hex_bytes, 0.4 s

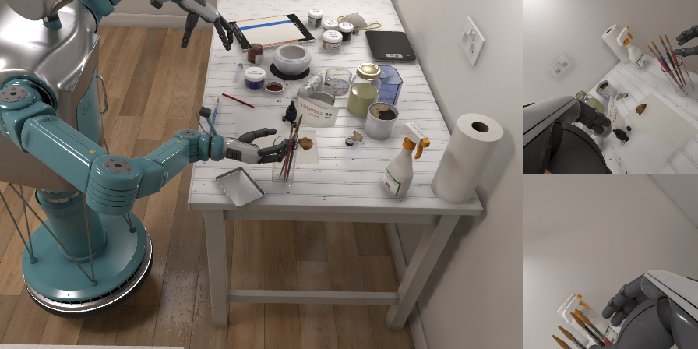R 66 752 883, 82 1 57, 57 2 -82, 36, tips 15 22 124, 21 72 125, 4 72 125. L -127 646 1138, 0 100 0, -100 0 0, 96, tips 15 12 123, 21 -106 124, 4 -106 125. Camera 950, 2 71 71, 100 -3 0

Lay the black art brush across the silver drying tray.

80B88F9AA800800800BAE7FF8418008007B87FE8007BC801800800800800800800000800800800800800800800800800
